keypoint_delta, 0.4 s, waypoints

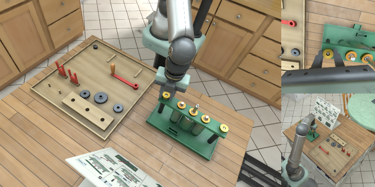R 159 575 412, 1 100 0, 95 -1 -31, 29. Base. Camera 718, 8 81 58, 99 -10 0

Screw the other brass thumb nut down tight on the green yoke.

R500501500540499504461500497 B500500500
